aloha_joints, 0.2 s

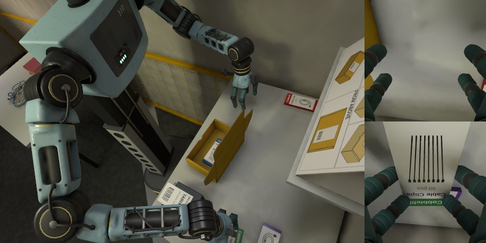R joints 20 60 -43 90 53 -60 -61, 474 -384 100, 24 -2 -97, 7 100 0, 52, tips 18 -33 131, 19 36 131, -19 28 130, -19 -26 130. L joints 17 25 -35 99 35 -86 -73, 451 125 125, 12 -19 -97, 34 93 -14, 80, tips 19 48 131, 19 -48 131, -19 -47 131, -19 47 131. Torso joints 871. Base. Camera 515 -429 854, -34 46 -82, 93 29 -22
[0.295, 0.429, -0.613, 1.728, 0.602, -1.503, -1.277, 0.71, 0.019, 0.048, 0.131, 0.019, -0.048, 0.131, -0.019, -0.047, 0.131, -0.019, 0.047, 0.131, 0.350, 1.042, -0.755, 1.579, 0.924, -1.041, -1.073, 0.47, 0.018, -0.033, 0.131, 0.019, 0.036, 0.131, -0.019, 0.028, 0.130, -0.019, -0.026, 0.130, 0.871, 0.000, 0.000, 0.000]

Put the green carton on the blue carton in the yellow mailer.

[0.293, 0.430, -0.613, 1.730, 0.602, -1.503, -1.277, 0.72, 0.019, 0.048, 0.131, 0.019, -0.048, 0.131, -0.019, -0.048, 0.131, -0.019, 0.048, 0.131, 0.212, 1.236, -0.727, 1.840, 0.935, -1.004, -0.924, 0.34, 0.018, -0.024, 0.129, 0.019, 0.022, 0.129, -0.019, 0.023, 0.129, -0.019, -0.021, 0.129, 0.871, 0.000, 0.000, 0.000]
